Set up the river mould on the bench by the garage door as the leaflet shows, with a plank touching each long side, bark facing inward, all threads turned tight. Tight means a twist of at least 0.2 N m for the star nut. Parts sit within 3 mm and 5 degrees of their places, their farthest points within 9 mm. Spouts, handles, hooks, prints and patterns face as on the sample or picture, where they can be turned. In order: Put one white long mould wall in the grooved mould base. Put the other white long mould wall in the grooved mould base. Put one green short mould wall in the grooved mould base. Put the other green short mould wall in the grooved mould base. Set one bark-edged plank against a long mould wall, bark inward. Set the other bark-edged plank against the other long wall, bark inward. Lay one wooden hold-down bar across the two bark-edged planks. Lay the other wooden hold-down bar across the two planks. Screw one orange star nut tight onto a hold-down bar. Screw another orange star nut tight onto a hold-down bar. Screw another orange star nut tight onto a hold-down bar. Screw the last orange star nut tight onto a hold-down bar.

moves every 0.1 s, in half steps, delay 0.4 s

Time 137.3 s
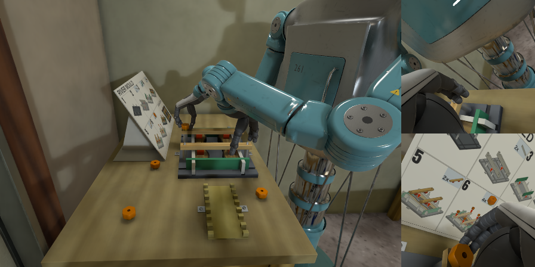C525 R485579457499600500409499542031t514521624i521567626m504566625e562560486 L532567393500600500433500426096t515509624i522397625m504397626e562530330

Rt504536487i499475491m501489494
Rt505538484i499473489m501486494
Rt505538484i498473489m501486494
hold
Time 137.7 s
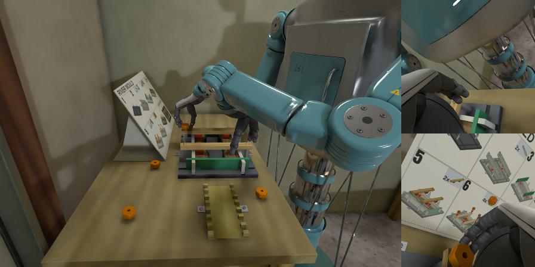C525 R485579457499600500409499542027t514523624i521566625m504564625e562560486 L532567393500600500433500426096t515509624i522397625m504397626e562530330

Rt506538484
hold
hold
R500500500500534500500e488502469
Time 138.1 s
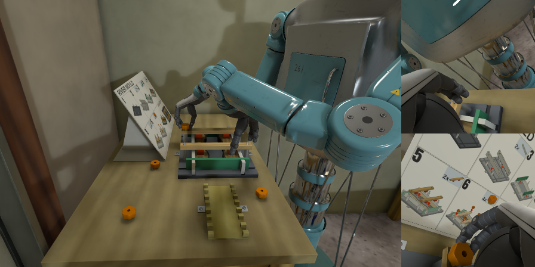C525 R486579457499600500409499542024t513525624i524565625m505563625e562560487 L532567394500600500433500426096t515509624i522397625m504397626e562530330

R500502500501568498500
R500504500501584498500
R503504502503582500500
R505504504502554501500t515538484m500484493
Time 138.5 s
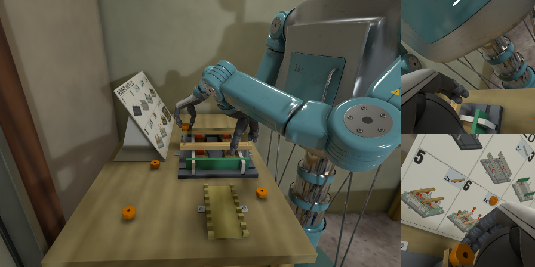C525 R485579457499600500413499548025t511525624i519566625m504564625e561560484 L532567394500600500433500426096t515509624i522397625m504397626e562530330

R506504502501524498500
Rt520538484
hold
Rt521538484m501484494
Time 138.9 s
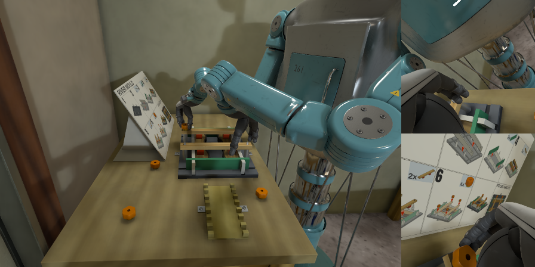C525 R485579456499600501447499585024t504526623i520564625m505565625e557559469 L532567393500600500433500426096t515509624i522397625m504397626e562530330

R506500502t512520495i500486496m500492497
R506496502t499500500i500499500m500499500
R506496502t499499500i500501500m500501500
Rt500499500i499501500m500501500
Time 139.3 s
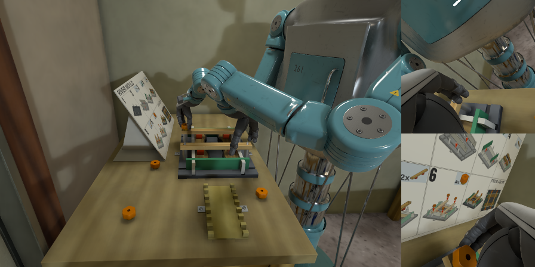C525 R485579456499600501448499586024t505526623i520564625m504565625e556559469 L532567393500600500433500426096t515509624i522397625m504397626e562530330

Rt501498499i499501499m500501499
R503498502i499502499m500502499
R502498501500488500500t504493500i499508499m500508499
R502498501500464500500t507493502i500511500m500509500e512506541
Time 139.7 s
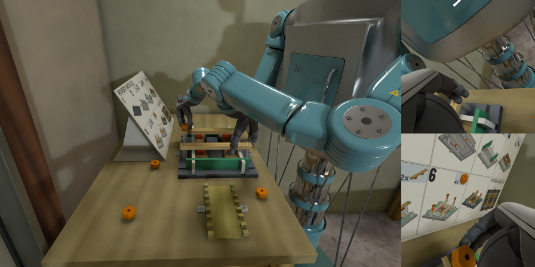C525 R485579456500600501449499586028t504524623i521567626m504568626e556559468 L532567393500600500433500426096t515509624i522397625m504397626e562530330

R500500503500446500500t508495502i501508500
R500500503500440500500t507498501i501503500
R500502500500452500500t505507500i501496500m500496500
R500502500499476502500t503507500
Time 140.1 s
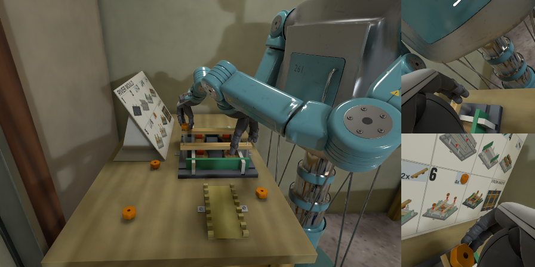C525 R486578456500600501440499580040t507519623i520574625m504574625e557560472 L532567393500600500433500426096t515509624i522397625m504397626e562530330

R500502500t501505500
Rt501503500i500496500m500496500
Rt500498500i500496500m500496500
Ri500496500m500496500
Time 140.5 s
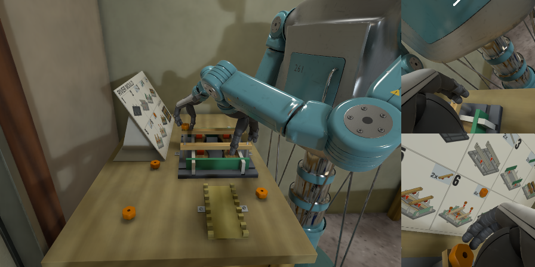C525 R486579457499600501417499556038t515521624i521575625m504574625e561560481 L532567393500600500433500426096t515509624i522397625m504397626e562530330

Ri500496500m500496500
Ri500496500m500496500
Ri500496500m500496500
Ri500501500m500498500
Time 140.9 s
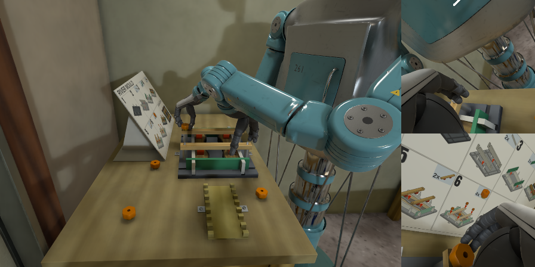C525 R486579457499600501417499556033t515521624i521570625m504569625e561561481 L532567393500600500433500426096t515509624i522397625m504397626e562530330

Rt501510499i500495499m500498499
Rt502523494i500487496m500494497
Rt504534488i499479492m500489495
R500500500500504500500t502526492i499483495m500491497
R499502502500528500500t502526492i499482494m501490497
R499502502500556500500
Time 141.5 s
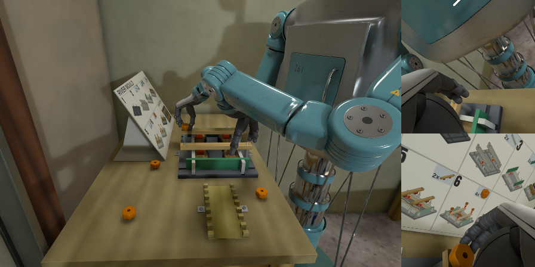C525 R486579457499600501417499556027t515524624i521567625m504566625e561561481 L532567393500600500433500426096t515509624i522397625m504397626e562530330

R500504500501570498500t504529490i499481493e474492434
R502504501501568498500t508532488i498480492m500488495
R503504502501544498500t512536486i498478492m500486494e487492453
R505504504500520500500t516537485i497478492m500484494
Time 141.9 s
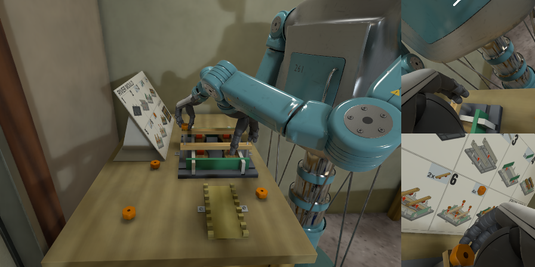C525 R485579456499600500430499571025t512525624i522565625m504565625e559560475 L532567393500600500433500426096t515509624i522397625m504397626e562530330

Rt518537485
Rt519537484i497479491
R506504502500502497500
R506502502t511520495i499488496m500492497 L504504498500496500500t500493501i500508501m500505500
